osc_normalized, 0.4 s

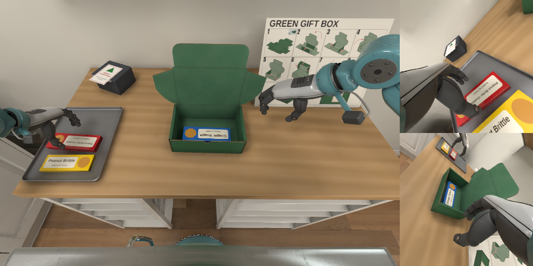R 451 -214 151, 13 -7 -99, 48 88 0, 50, tips 16 14 124, 21 79 125, 4 79 125. L 450 422 55, 1 0 -100, -100 9 -1, 72, tips 15 -3 124, 21 -90 125, 4 -91 125. Base. Head 0 54. Camera 128 0 510, 58 0 -81, 0 -100 0

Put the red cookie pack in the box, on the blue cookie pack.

[0.000, 0.000, 0.000, 0.000, 0.000, 0.000, -0.03, 0.000, 0.000, 0.000, 0.000, 0.000, 0.000, 0.000, 0.000, 0.000, -0.004, -0.002, -0.063, 0.000, 0.000, 0.000, -0.48, 0.000, 0.000, 0.000, 0.000, 0.000, 0.000, 0.000, 0.000, 0.000, 0.000, 0.000, 0.000, 0.000, 0.000]
